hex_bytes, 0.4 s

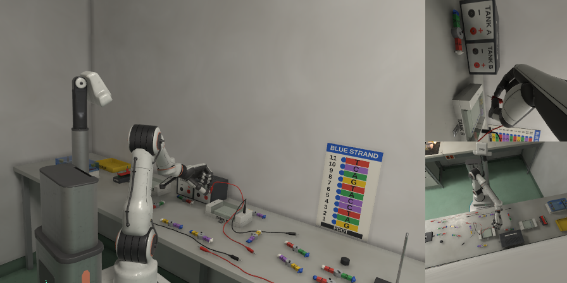R 35 596 1582, 78 62 -7, 23 -18 96, 0, tips 25 51 155, 26 79 157, 9 64 89, -14 61 79, -31 59 72. Base. Camera 720, 1 21 98, 100 -7 0

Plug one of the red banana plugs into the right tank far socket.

8FF7A166C813AF0A40FFF8007FF8018048017FF800800800800800800800800800800800800
